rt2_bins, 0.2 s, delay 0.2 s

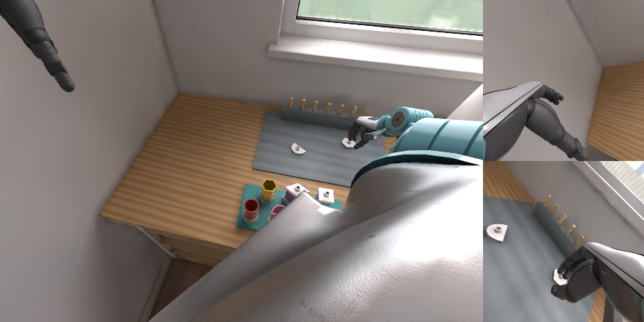R 206 -679 89, 1 2 -100, 81 -59 0, 23, tips 15 28 124, 21 66 125, 4 66 126. L 472 -27 499, 0 0 -100, -100 0 0, 96, tips 15 12 123, 21 -106 124, 4 -106 125. Base. Head -40 54. Camera 81 -47 660, 45 -38 -81, -64 -77 0

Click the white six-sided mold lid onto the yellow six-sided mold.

0 134 117 120 128 129 120 190 128 128 128 128 128 128 128 128 128 128 128 128 128 128 128 0 128 128 128 128 128 128 128 128 128 128 128 128 128 128
